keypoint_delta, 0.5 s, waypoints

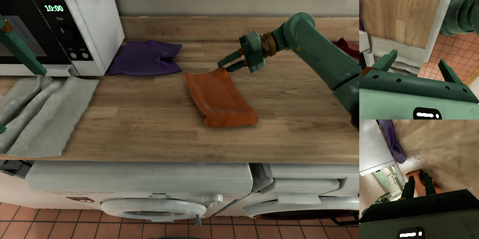R 149 291 457, -84 54 0, 54 84 -2, 24. L -254 156 175, 0 99 11, -1 11 -99, 108. Base. Head 0 52. Camera 1242, 0 78 62, 100 0 0

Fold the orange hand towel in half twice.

R505497500499499500499500500 L500500500 B500500500
